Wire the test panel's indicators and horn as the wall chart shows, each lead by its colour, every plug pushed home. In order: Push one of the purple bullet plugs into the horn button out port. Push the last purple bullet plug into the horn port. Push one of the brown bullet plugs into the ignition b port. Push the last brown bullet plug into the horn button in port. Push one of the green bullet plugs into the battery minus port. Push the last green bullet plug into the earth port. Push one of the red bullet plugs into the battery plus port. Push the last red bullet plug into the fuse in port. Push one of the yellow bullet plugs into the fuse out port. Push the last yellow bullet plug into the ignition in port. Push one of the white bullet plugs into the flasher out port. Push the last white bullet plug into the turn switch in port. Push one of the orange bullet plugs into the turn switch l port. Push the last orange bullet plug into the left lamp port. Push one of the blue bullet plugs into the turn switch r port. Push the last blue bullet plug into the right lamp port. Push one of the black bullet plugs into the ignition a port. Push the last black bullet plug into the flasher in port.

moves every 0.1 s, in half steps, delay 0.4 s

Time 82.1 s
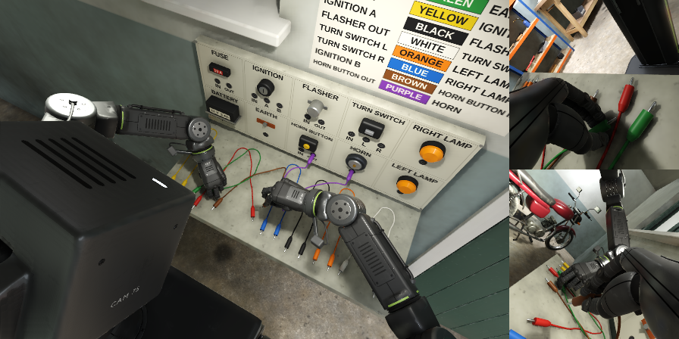C558 R502684341460586530420451534003t510530605i520543606m505548606r492536547l482535542e565657253 L461714366500600501457500590011t511473605i520450606m505449606r492466555l482467550e396632362

Lt503483494i498506497m500505497r500500497
Lt503484495l501500498
Ll501500498
Lr500500498
hold
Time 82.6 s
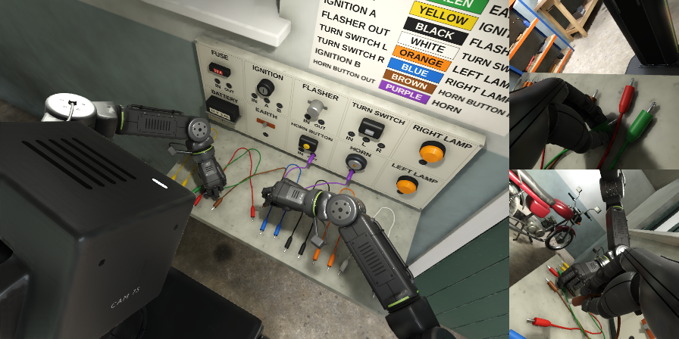C558 R502684341460586530420451534003t510530605i520543606m505548606r492536547l482535542e565657253 L461714366500600501457500590008t511472605i520453605m505451605r492466555l482467549e396632362

Lr500500498l500500498
hold
Lr500500498l500500498
L498496496
L498486496r500500498l500499498e500488504
L500470496
L503454494500498500500
L515438485500490500500m499506497r500499499l500499499
